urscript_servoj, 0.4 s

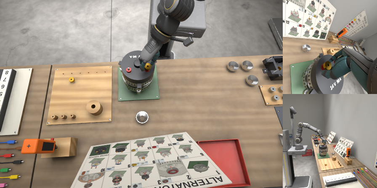R joints 6 7 1 112 -38 40 66, 489 -96 192, -2 1 -100, 69 -73 -2, 17, tips 13 19 104, 12 62 106, 5 37 53. Torso joints 570. Base. Camera 781 -99 674, -35 -2 -94, -9 100 1
servoj([0.1079, 0.1137, 0.0237, 1.9503, -0.6613, 0.7046, 1.1596])
rq_move(200)
set_thumb([0.013, 0.019, 0.104])
set_index([0.012, 0.062, 0.106])
set_middle([0.005, 0.037, 0.053])
set_torso([0.570])
set_base([0.000, 0.000, 0.0000])

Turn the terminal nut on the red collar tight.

servoj([0.3652, 0.0694, 0.0741, 2.0035, 0.2184, 0.4578, -0.3407])
rq_move(196)
set_thumb([0.013, 0.018, 0.104])
set_middle([0.005, 0.037, 0.061])
